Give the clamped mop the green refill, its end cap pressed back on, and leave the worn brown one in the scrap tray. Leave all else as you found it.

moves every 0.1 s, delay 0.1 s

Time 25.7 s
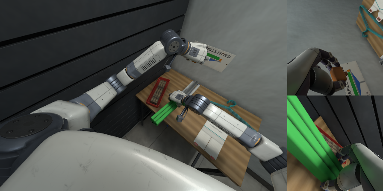C554 R550638339527591530430496572049t521511627i524576627m503576625r490540566l478539560e615598252 L568576369548556568417504555033t520475626i526427626m503428624r490460566l479461560e460592335

hold
hold
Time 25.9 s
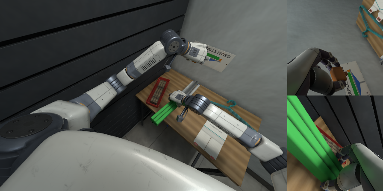C554 R550638339526591531430496572049t521511627i524576627m503576625r490540566l478539560e615598252 L568576369548556568417504555033t520475626i526427626m503428624r490460566l478461560e460592335

R502509502498497498500
R503516502498495496500
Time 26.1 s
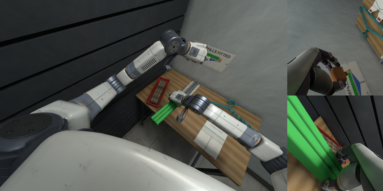C554 R550638339526591531430496571049t521511627i524576627m503576625r490540566l478539560e615598252 L568576369548556568417504555033t520475626i526427626m503428624r490460566l478461560e460592335

R503514502499496497500
R502508502
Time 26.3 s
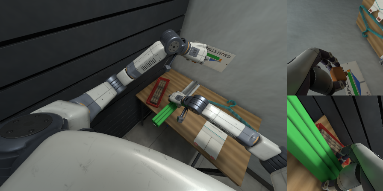C554 R551642340529591530427500568049t521511627i524576627m503576625r490540566l478539560e615598252 L568576369548556568417504555033t520475626i526427626m503428624r490460566l478461560e460592335

R504503504
R505501505
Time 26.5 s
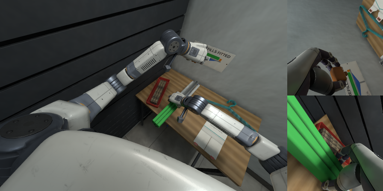C554 R551643341528591531427500568049t521511627i524576627m503575625r490540566l478539560e614598252 L568576369548556568417504555033t520475626i526427626m503428624r490460566l478461560e460592335

R507500506
R508500507499500500500
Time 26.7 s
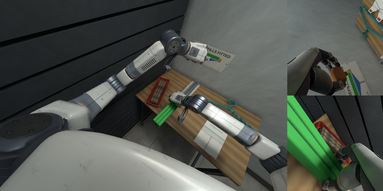C554 R553643342529591531427500568049t521511627i524576627m503575625r490540566l478539560e615598253 L568576369548556568417504555033t520475626i526427626m503428624r490460566l478461560e460592335

R508500508
R507500508
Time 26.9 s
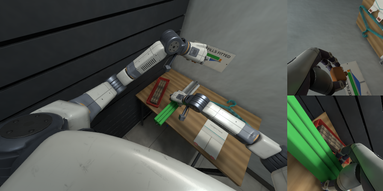C554 R554643343529591530427501568049t521511627i524576627m503576625r490540566l478539560e615597253 L568576369548556568417504555033t520475626i526427626m503428624r490460566l478461560e460592335

R505500505
hold
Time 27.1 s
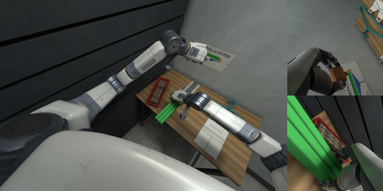C554 R556643345529591530427501568049t521511627i524576627m503575625r490540566l478539560e615596254 L568576369548556568417504555033t520475626i526427626m503428624r490460566l478461560e460592335

hold
R508500507e503494502
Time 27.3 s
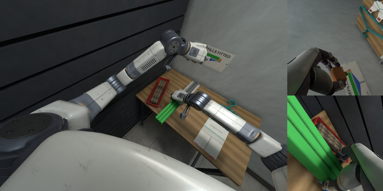C554 R556643345529591530427501568049t521511627i524576627m503575625r490540566l478539560e615596254 L568576369548556568417504555033t520475626i526427626m503428624r490460566l478461560e460592335

R516500515e503491505
R525501524500500501500e503490507
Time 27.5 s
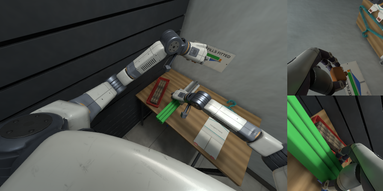C554 R558643347529591530427501568049t521511627i524576627m503576625r490540566l478539560e616595254 L568576369548556568417504555033t520475626i526427626m503428624r490460566l478461560e460592335

R532500531e502488510
R537500535
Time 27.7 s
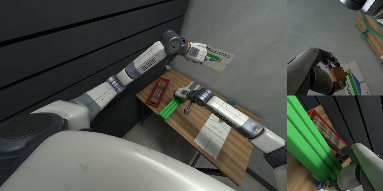C554 R564643353528591530426500568049t521511627i524576627m503575625r490540566l478539560e616593256 L568576369548556568417504555033t520475626i526427626m503428624r490460566l478461560e460592335

R538500538
R539501538
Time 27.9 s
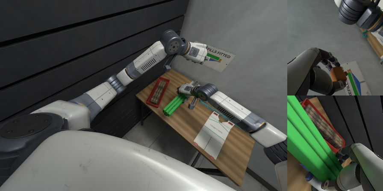C554 R572643361528591530426500568049t521511627i524576627m503576625r490540566l478539560e616590259 L568576369548556568417504555033t520475626i526427626m503428624r490460566l478461560e460592335

R538500537
R539500538
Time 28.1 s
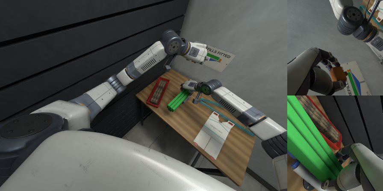C554 R581643369528591530426500568049t521511627i524576627m503576625r490540566l478539560e615588263 L568576369548556568417504555033t520475626i526427626m503428624r490460566l478461560e460592335

R539500538
R535500534
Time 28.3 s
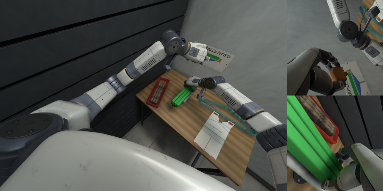C554 R589643377528591530426500568049t521511627i524576627m503576625r490540566l478539560e612586268 L568576369548556568417504555033t520475626i526427626m503428624r490460566l478461560e460592335

R529500528
R520500520
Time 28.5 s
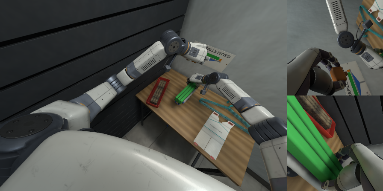C554 R596643384528591530426500568049t521511627i524576627m503576625r490540566l478539560e607585274 L568576369548556568417504555033t520475626i526427626m503428624r490460566l478461560e460592335

R512500512
R509500508
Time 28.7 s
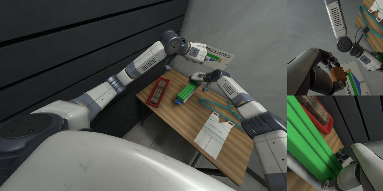C554 R600643388528591530426500568049t521511627i524576627m503576625r490540566l478539560e603584279 L568576369548556568417504555033t520475626i526427626m503428624r490460566l478461560e460592335

R508500506
R505500504
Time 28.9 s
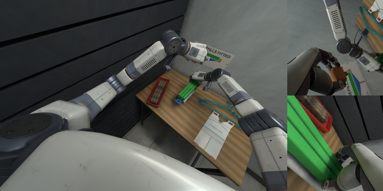C554 R602643390528591530426500568049t521511627i524576627m503576625r490540566l478539560e600584281 L568576369548556568417504555033t520475626i526427626m503428624r490460566l478461560e460592335

hold
hold
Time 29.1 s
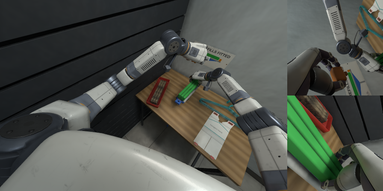C554 R602643390528591530426500567049t522511627i525576627m503575625r490540566l478539560e599583283 L568576369548556568417504555033t520475626i526427626m503428624r490460566l478461560e460592335

hold
Rt499521498i499490499m500492498 L500509498499501502500
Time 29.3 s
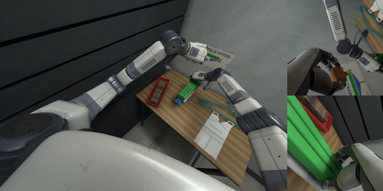C554 R602643390528591530426500567049t522511627i525576627m503575625r490540566l478539560e599583283 L568576369548556568417504555033t520475626i526427626m503428624r490460566l478461560e460592335

R503500502t499500500i499500500m500499500 L498518494498502503500
Rt500498501i500502500m500502500 L495530490496504505500
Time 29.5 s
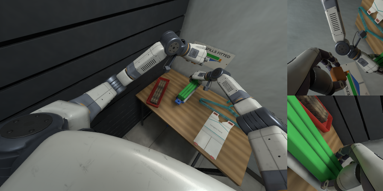C554 R602643390528591530426500567050t522511627i525577627m503576625r490540566l478539560e599583283 L568578368548557567417503556033t520475626i526427626m503428624r490460566l478461560e460592335

R503499502t499496500i500504499m500504500 L494539486495505506500
Rt498491499i500515498m500517500 L493544484495506507500
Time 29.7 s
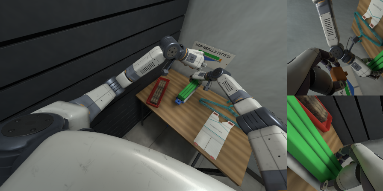C554 R602643390528591530426500568055t522508628i524578627m503577626r490540566l478539560e599583282 L566586365547561564419501559033t520475626i526427626m503428624r490460566l478461560e458595334

R500497500t495485497i500535494m501534498 L493545482495506507500
R499489499t494483496i499527497m502528499 L493545482495506507500
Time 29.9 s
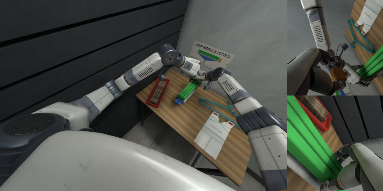C554 R602643390528591530426500568068t521504627i525587626m503586626r490540566l478539560e599583282 L565596361547566559422499562033t520475626i526427626m503428624r490460566l479461560e455598332

R501480498i499514498m502514499 L492545482495506507500
R505477495i499498501 L492545483495506507500
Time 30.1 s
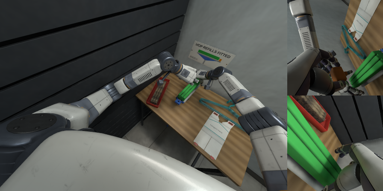C554 R602640390528591530427500568096t517492625i524610623m505608625r490540566l478539560e600582282 L563606357546570555425498566033t520475626i526427626m503428624r490460566l478461560e453601330

R509479490 L493545482495506507500
R519486481e525494479 L494545484495505506500
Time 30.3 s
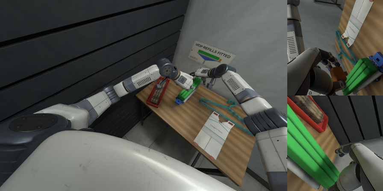C554 R604635389528591530427500568096t516489623i524607624m505607625r490540566l478539560e603580280 L561616353544574550428497569033t520475626i526427626m503428624r490460566l478461560e451604328

R529492471m501499500e530497471 L496545486496504506500
R535496464t499499500e531499465 L499543491498503504500
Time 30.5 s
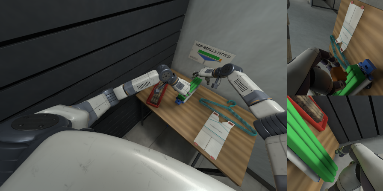C554 R609632384528591530427500568096t516489623i524606624m505607625r490540566l478539560e608579276 L560626350543578546431496572033t520475626i526427626m503428624r490460566l478461560e450607326

R535497464 L503539497
R528498471 L505530501
